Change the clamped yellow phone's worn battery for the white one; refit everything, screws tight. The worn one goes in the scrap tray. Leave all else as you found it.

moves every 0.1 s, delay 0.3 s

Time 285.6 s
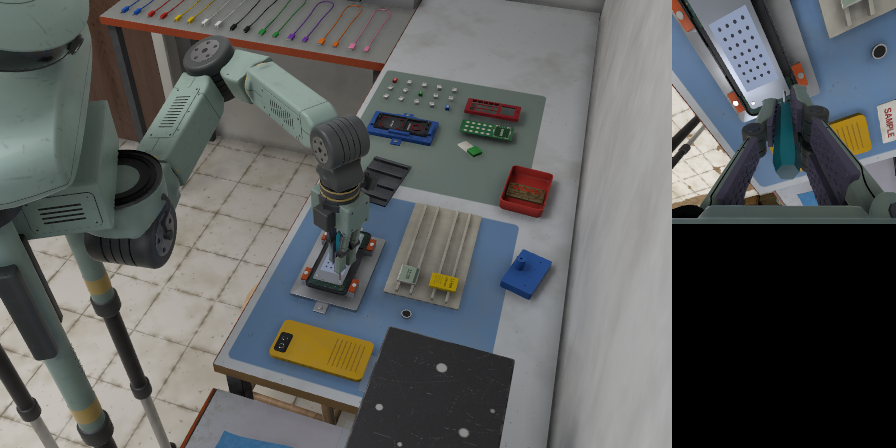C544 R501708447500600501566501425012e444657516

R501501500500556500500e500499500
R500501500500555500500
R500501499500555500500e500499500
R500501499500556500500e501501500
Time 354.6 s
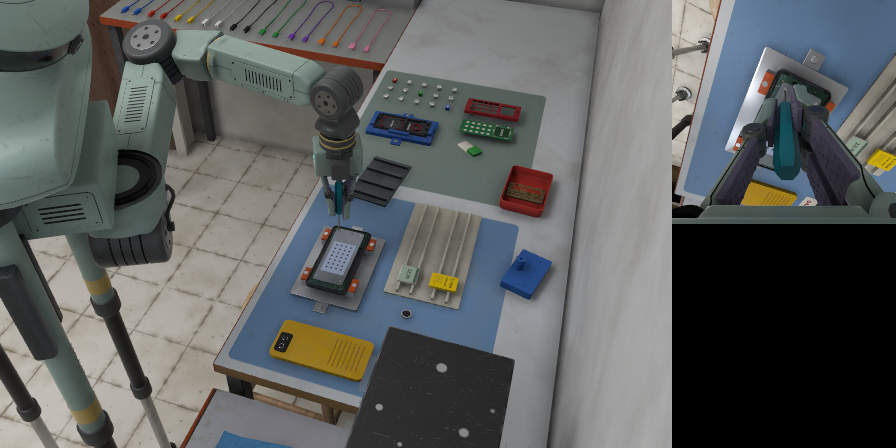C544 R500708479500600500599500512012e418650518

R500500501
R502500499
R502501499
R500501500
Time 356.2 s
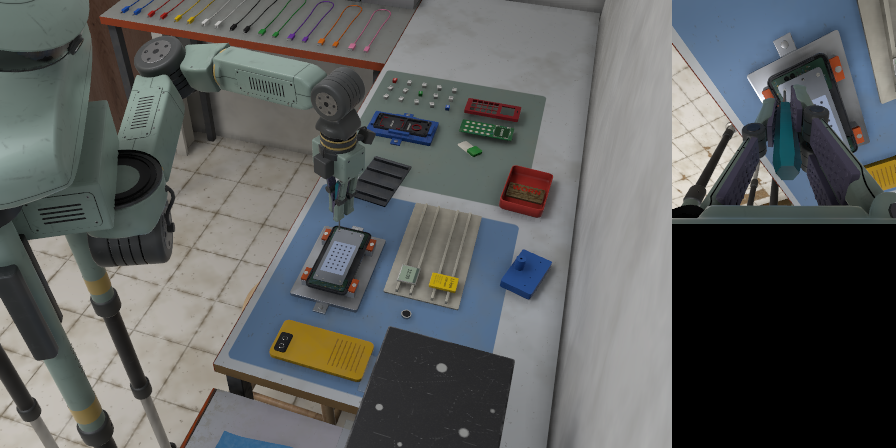C544 R500708479500600500555500417012e421661521

R500501500501554500500e501498499
R500501500500555500500e499496499
R500501500500555500500e500500500
R500501500500555500500e501497499
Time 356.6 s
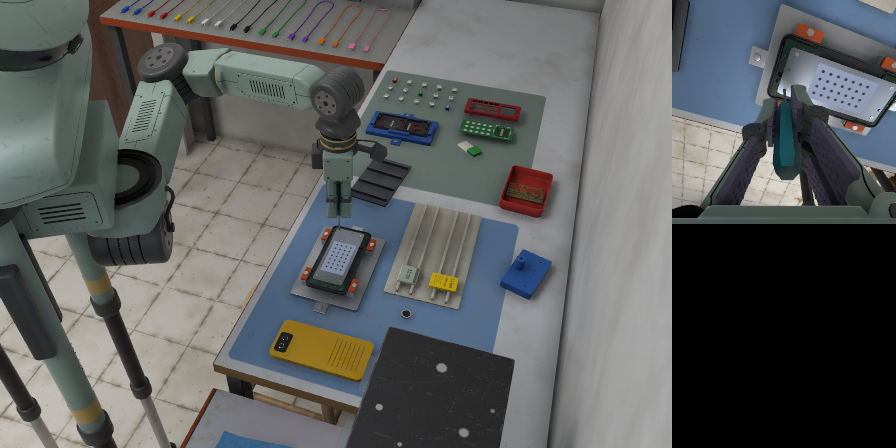C544 R500708480500600500478500402012e421662521

R500501500500554500500
R500501500501555500500e500499500
R500501500501556500500e501497499
R500501500501556500500
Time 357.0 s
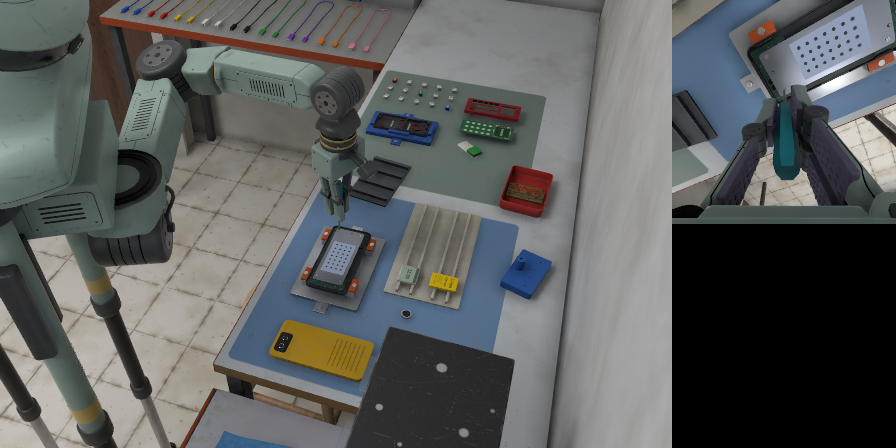C544 R500708480501600499415500447012e421662521

R500501500500554500500e501498499
R500501500500554501500e502496499
R500501500501555500500
R500501500501556500500e501500500
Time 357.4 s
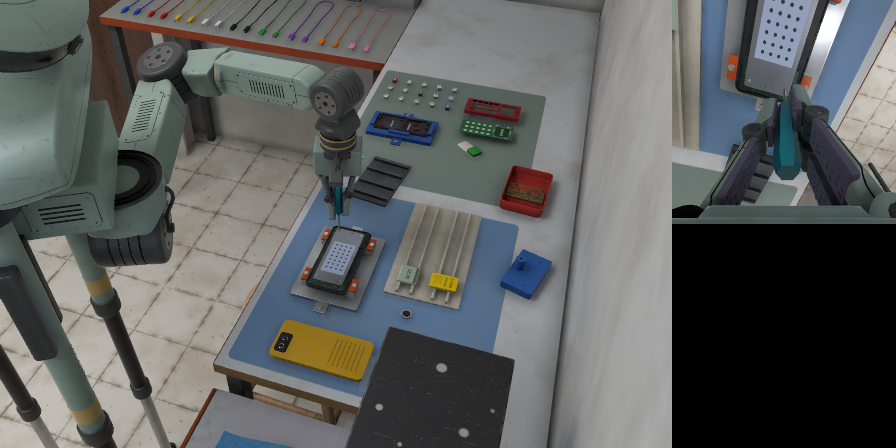C544 R500708479501600500401501515012e421662521

R500501500500554500500e500496499
R500501500500554500500
R500501500501555500500
R500501500500555500500
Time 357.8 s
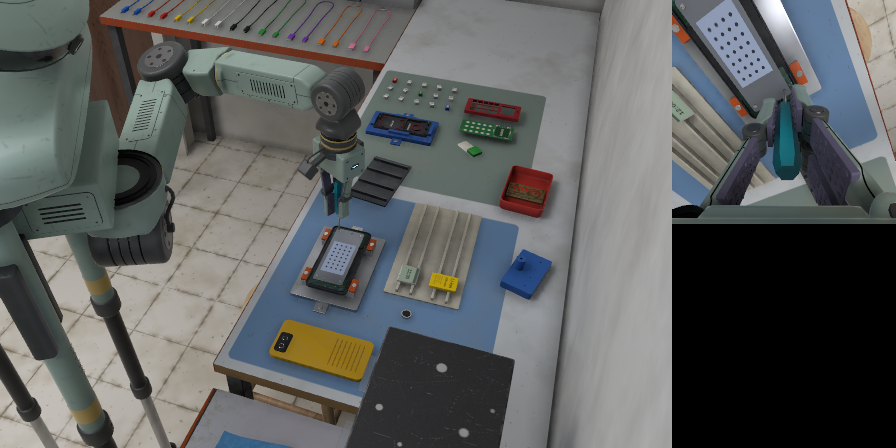C544 R500708479500600500442500581012e421662521

R500501500500551500500
R500501500500533500500
R500501500500512499500
R500497500
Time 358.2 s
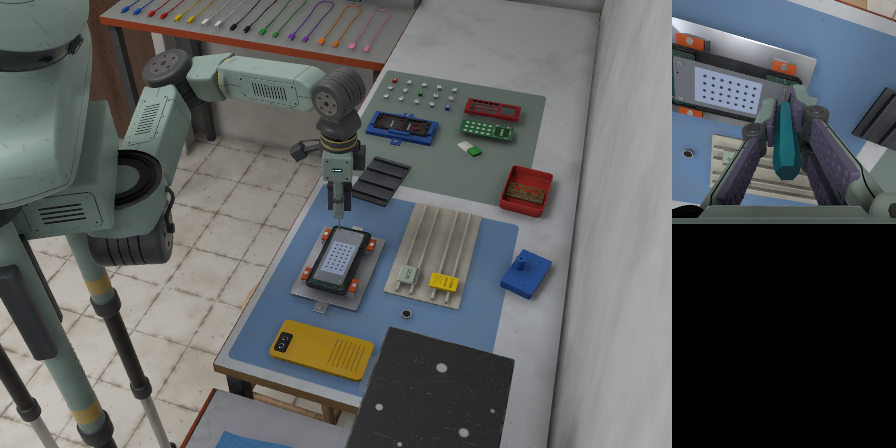C544 R500708479500600500526500597012e423668522

R500494500500496500500e498490499
R500494500500478500500e492470496
R500497500500458500500e490467495
R500499500500447500500
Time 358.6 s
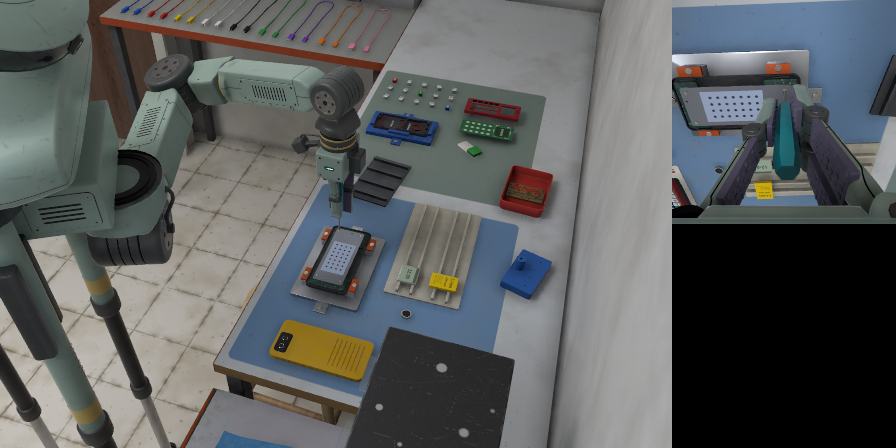C544 R500708479500600500536500593012e423669522

R501501500500447500500
R501501500500447500500
R500500500500446500500e496487497
R500499500500445500500
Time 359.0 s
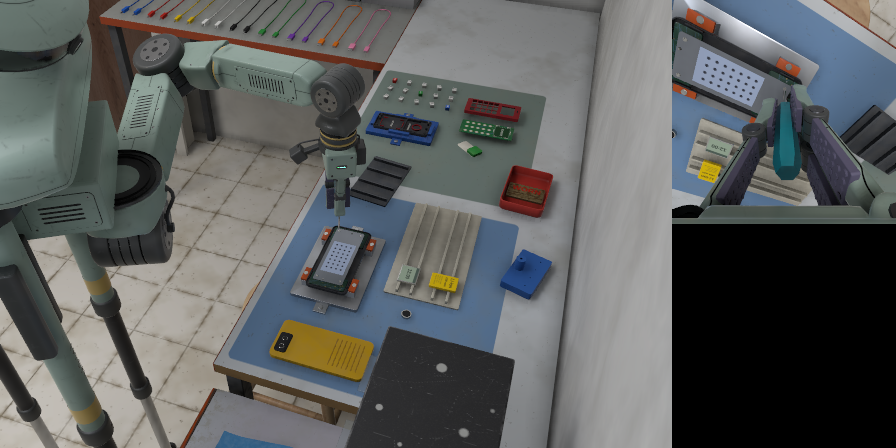C544 R500707479500600500476500597012e421657520

R500500501499446500500
R500500501500446500500e496485495
R500500500500447500500e498496499
R500500500500446500500
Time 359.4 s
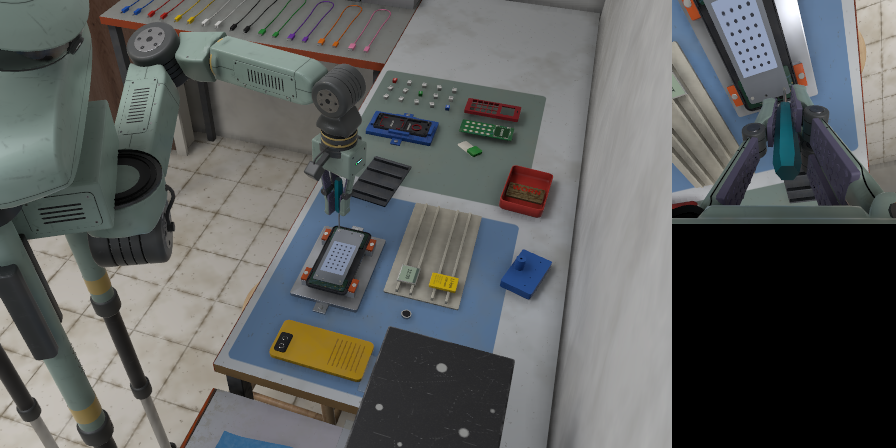C544 R500707479500600500410500543012e419649518

R500501500500445500500e500502501
R500500500500446500500
R500501500500447500500e498502501
R500500500500446500500e499501500
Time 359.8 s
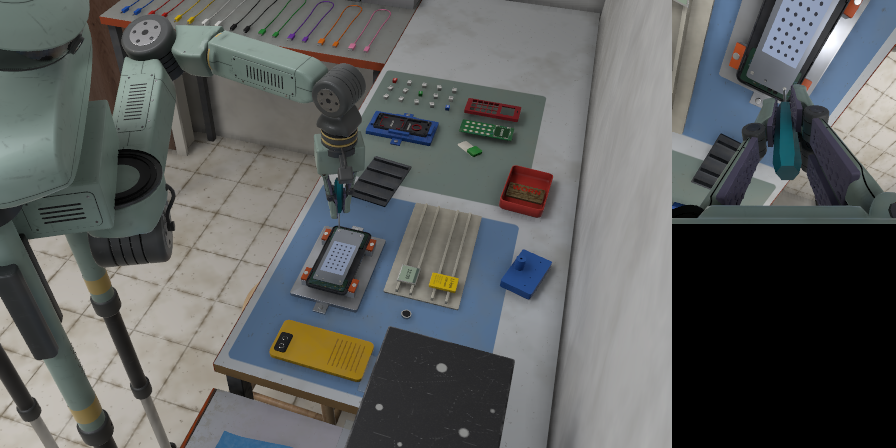C544 R500707480500600500406500466012e418647517

R500500500500446500500e500504501
R500500501500446500500e500501500
R500501500500445500500e499497499
R499500500500446500500e500500500
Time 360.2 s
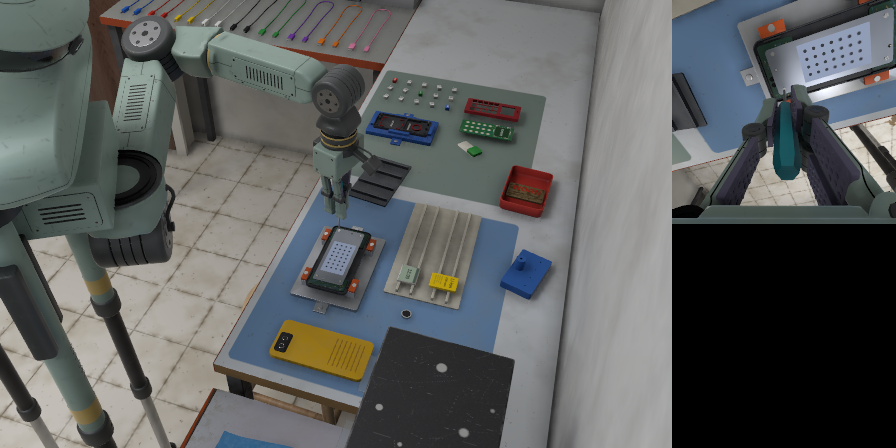C544 R500707479500600500448500415012e418647517

R499500500500446500500e500500500
R500500500500446500500e501503501
R500501500500446500500
R500500500500447500500e499495498
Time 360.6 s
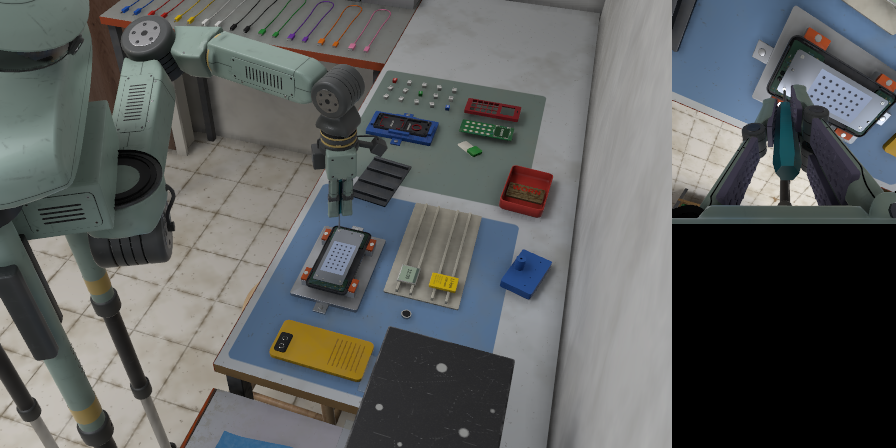C544 R500707480500600500525500403012e418647517

R499500500500450500500e500508503
R500502499500468500500e503513505
R500504499500487500500
R499502500
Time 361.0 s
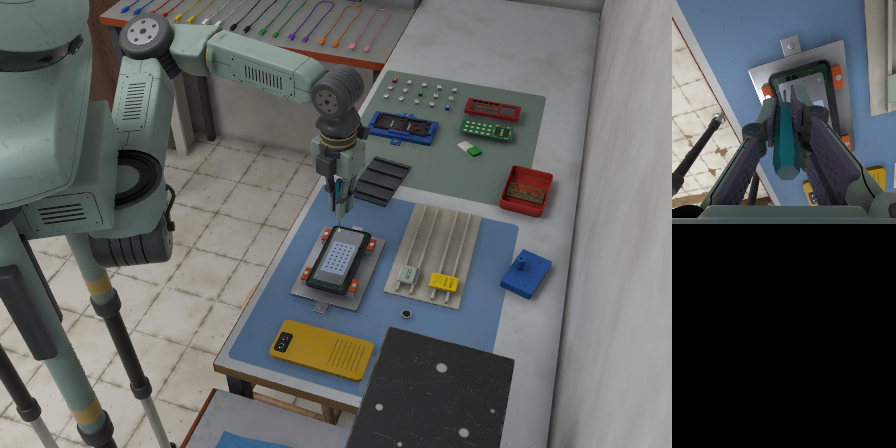C544 R500707480500600500586500448012e418646516

R499501502
R500501501
R502501499
R501500500
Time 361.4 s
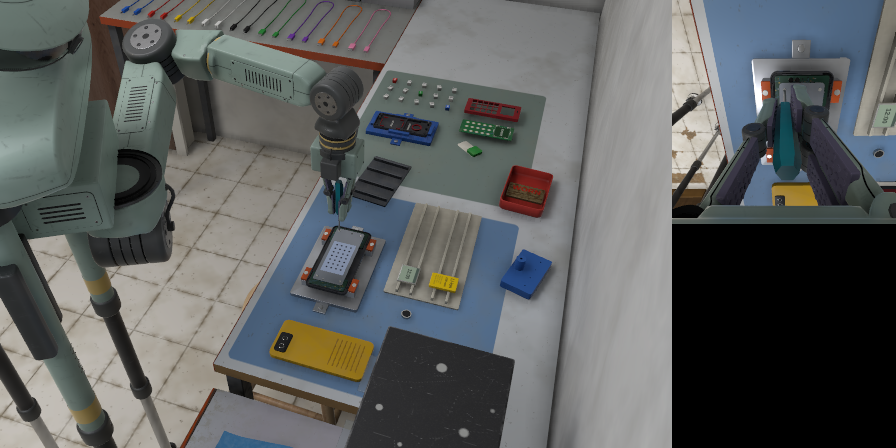C544 R500708479501600500594499466012e418649518

R500500502500500500500
R501500501
R502500499
R501500499
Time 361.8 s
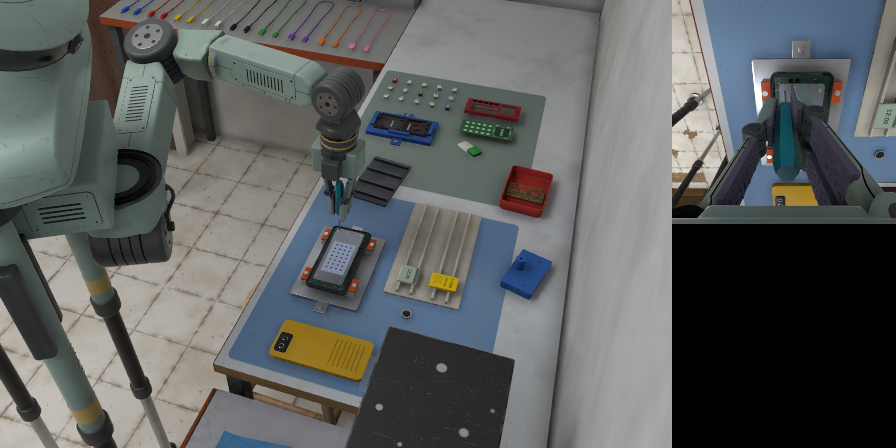C544 R500708480500600500594500466012e418649518

R500501500
hold
R500501500
hold
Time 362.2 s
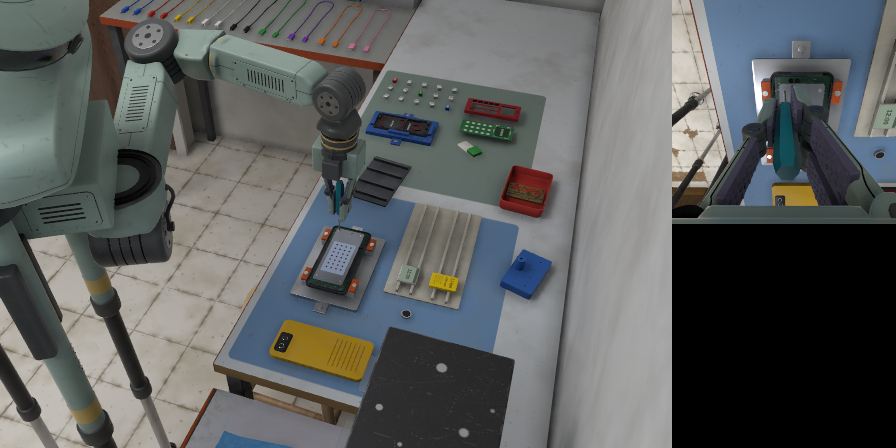C544 R500708479500600500594500466012e419649518

hold
R500501500500522500500
R500501500500544500500
R500501500500553500500
R500501500500554500500
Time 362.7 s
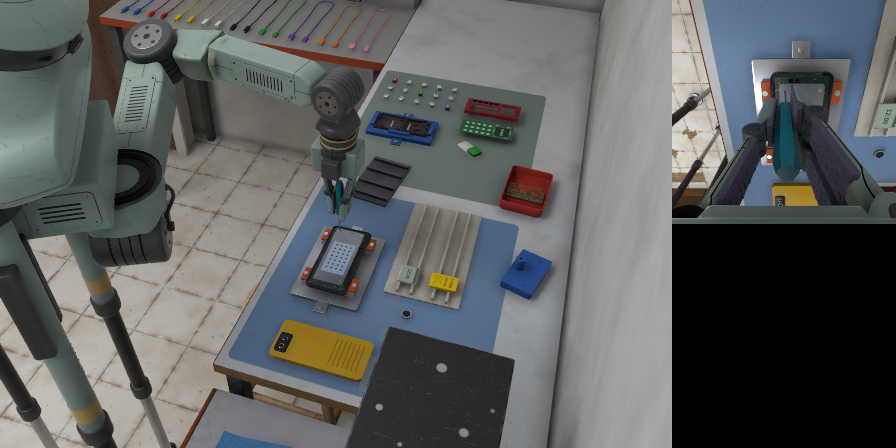C544 R500708480500600500593500463012e418649518

R500501500500555500500
R500501500500553500500e506522504
R501501500500554500500e503511502
R501501500500555500500e501501500
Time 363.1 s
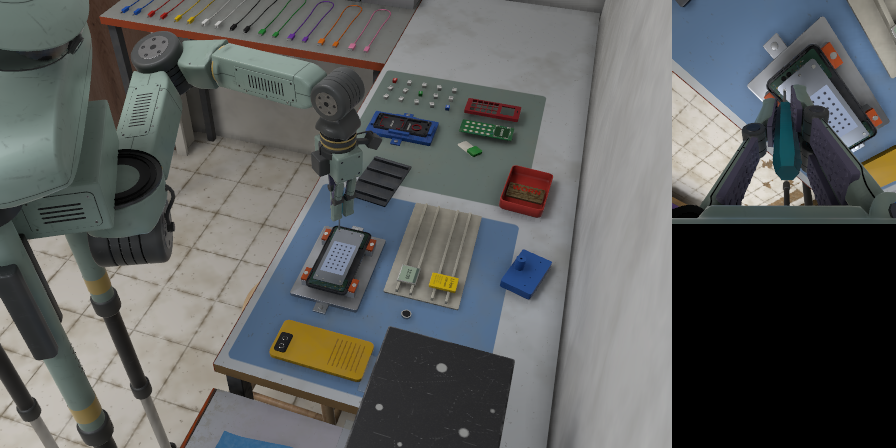C544 R500708480500600500532500405012e420658520

R500501500500555500500
R500501500500554500500e500504501
R500501500500554500500e500497499
R500501500500553500500
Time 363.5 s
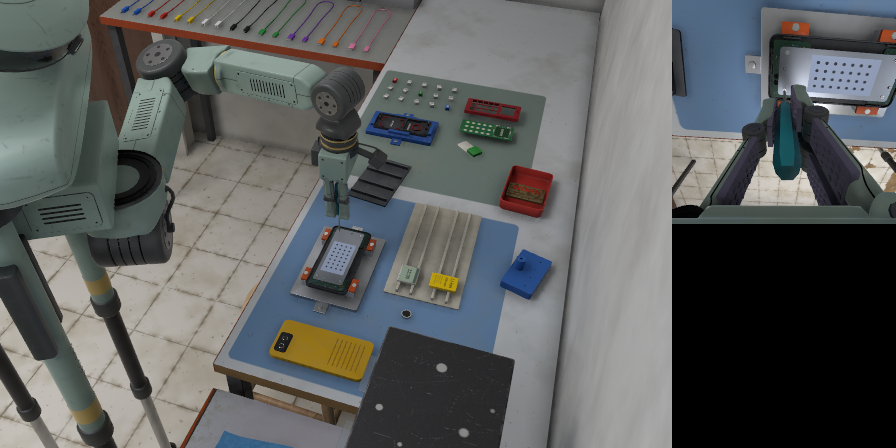C544 R500708479500600500456500410012e421661521

R500501500500553500500e499499500
R500501500500554500500e501498499
R500501500501554500500e502501500
R500501500501554500500e501497499
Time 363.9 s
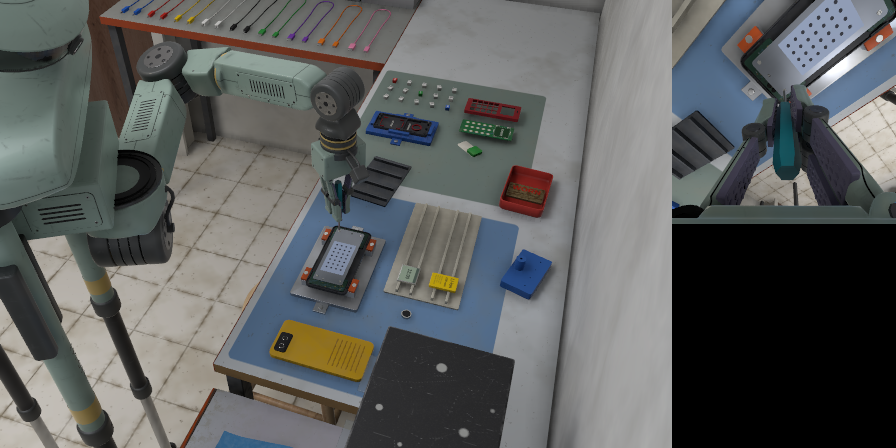C544 R500708479500600500409500459012e421662521

R500501500500555500500
R500501500500554500500e501505501
R500501500501553500500e500495499
R500501500501554500500
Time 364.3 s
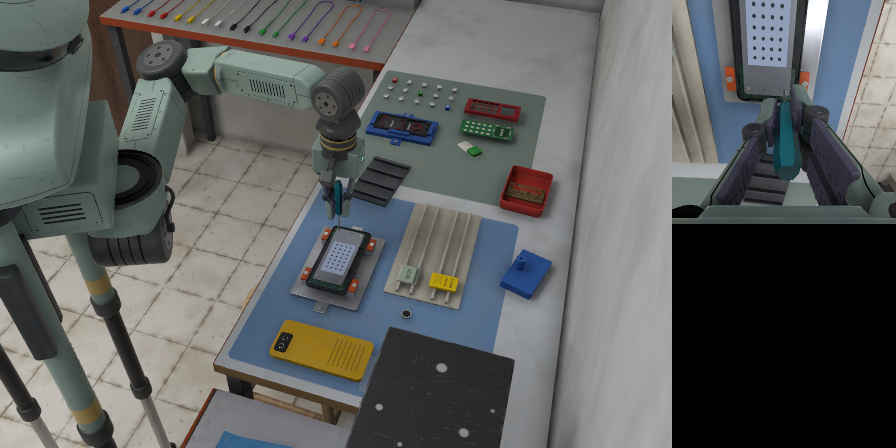C544 R500708479500600500411501546012e421662521

R500501500500555500500e499499500
R500501500500554500500e500497499
R500501500500553500500
R500501500501550500500
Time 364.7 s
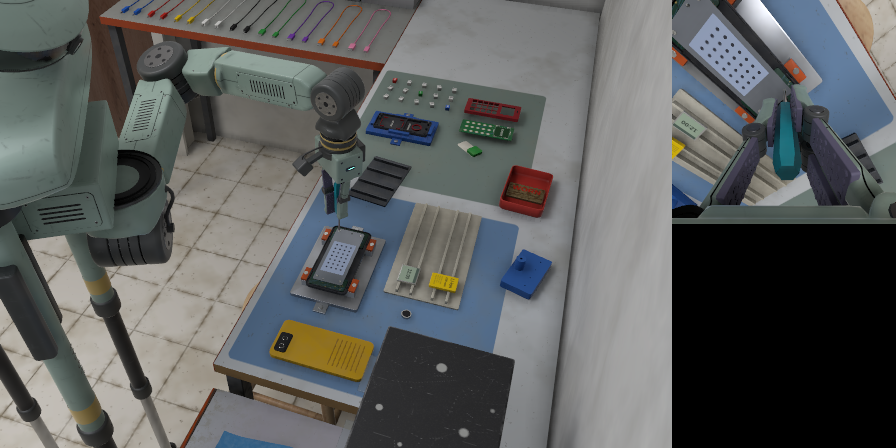C544 R500708479500600500470500596012e421661521

R500501500500532500500
R500501500500512500500
R500497500
R500494500500496500500
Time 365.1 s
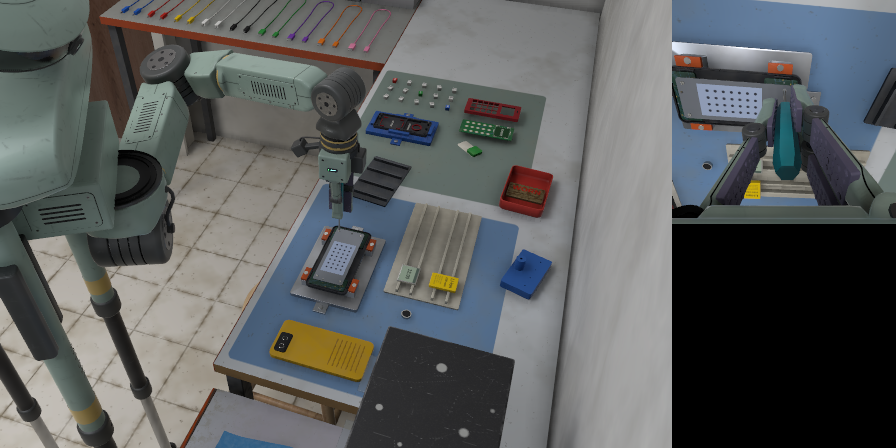C544 R500708479500600500535500594012e422664521

R500494500500478500500
R500498500500458500500e495482497
R500500500500448500500
R500500500500447500500
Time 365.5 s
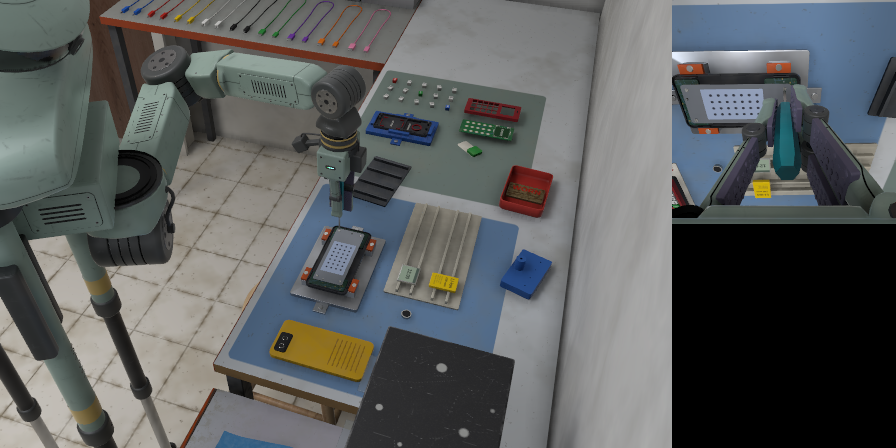C544 R500707479500600500524500597012e422663521

R500500500500446500500
R500500500500446499500
R500500500500445499500e495489497
R500500501500445500500
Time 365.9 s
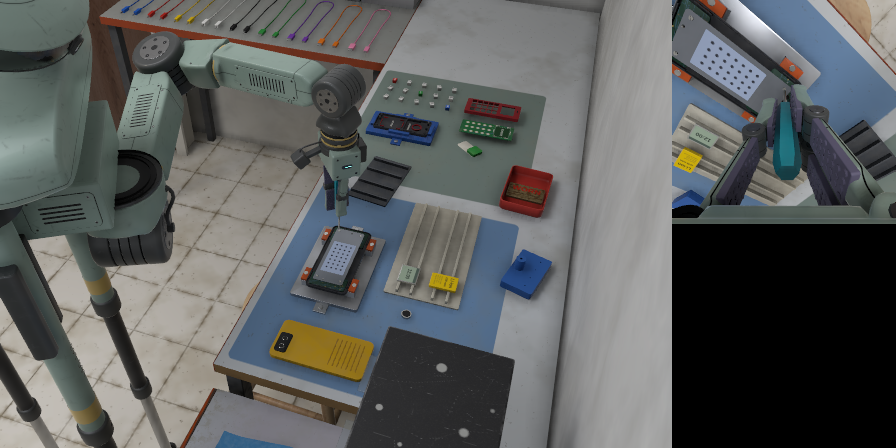C544 R500707479500600500459500591012e421656520

R501500501499445500500
R501500500500446500500e497489497
R500500500500447500500e499496499
R500501500500446500500e500502501
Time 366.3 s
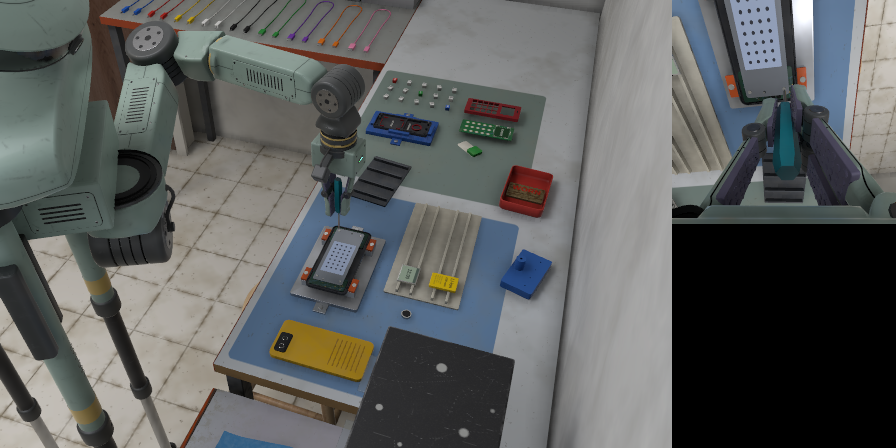C544 R500707479500600500403500524012e418648517

R500501500500446500500e500503501
R500500500500446500500e499498499
R500500501500446500500e499500500
R500500501500446500500
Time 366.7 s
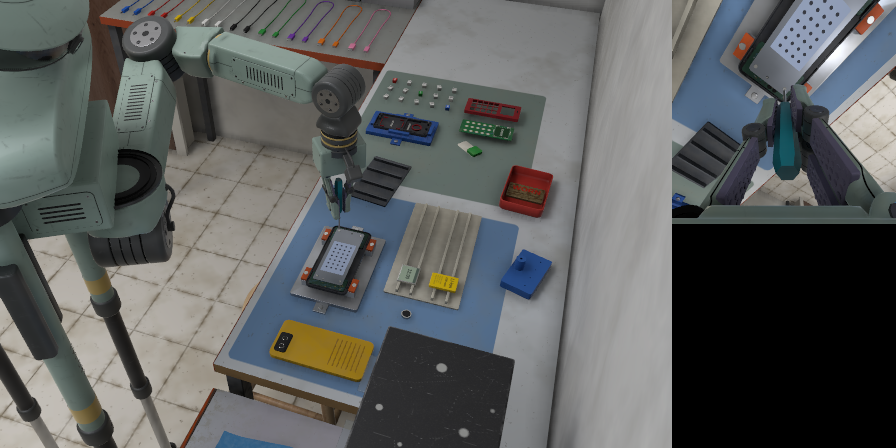C544 R500707479500600500415500448012e418648517

R500500500500446500500e500502501
R499500500500446500500
R499501500500447500500e500505502
R499500500500446500500e500501500
